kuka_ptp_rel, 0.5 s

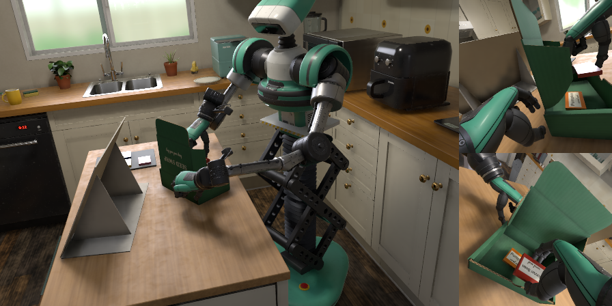R joints 40 17 -48 117 12 -100 49, 455 -7 961, 1 1 -100, 100 9 1, 45, tips 15 17 125, 24 77 125, 6 77 125, -10 42 56, -22 42 51. L joints 45 23 -22 64 87 -77 -48, 570 122 910, -15 -45 -88, -52 79 -31, 34, tips 15 -22 124, 23 -71 125, 7 -71 125, -10 -40 66, -21 -39 60. Torso joints 293. Base. Camera 1056 1147 1516, -49 -78 -39, -82 56 -8

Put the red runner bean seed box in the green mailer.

R: PTP_REL {A1 -1.16, A2 -1.63, A3 -4.22, A4 -11.18, A5 -2.27, A6 12.52, A7 -0.74}
R: GRIP(30.4)
L: PTP_REL {A1 -0.03, A2 0.03, A3 0.04, A4 0.00, A5 0.04, A6 -0.02, A7 -0.05}
L: GRIP(33.9)
